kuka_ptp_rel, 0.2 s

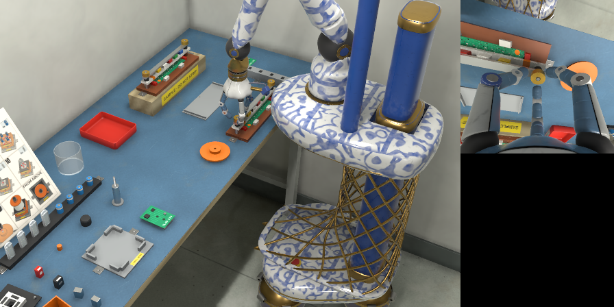R joints -47 25 -17 140 24 18 -64, 308 155 79, 0 0 -100, 29 96 0, 34, tips 0 -25 146, 22 12 146, -22 12 147. Torso joints 577. Base. Camera -456 1576 1275, 37 -67 -64, -87 -49 0

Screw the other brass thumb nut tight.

PTP_REL {A1 6.11, A2 -0.52, A3 6.36, A4 0.01, A5 -7.64, A6 -0.73, A7 -18.20}
SET_middle({middle_x 1.1, middle_y -0.5, middle_z 0.0})
